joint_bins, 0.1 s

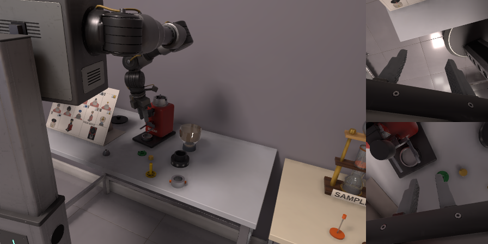R joints 87 14 -122 104 -67 -22 35, 487 -168 175, 20 -14 -97, -58 -81 -1, 29. L joints 112 52 -117 132 -74 3 -53, 400 331 346, 0 0 -100, -65 -76 0, 66. Torso joints 908. Base. Camera -619 -575 703, 89 17 -42, 22 -97 6

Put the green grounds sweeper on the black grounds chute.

118 134 130 122 136 131 129 63 128 128 128 128 128 128 128 154 128 128 128 128
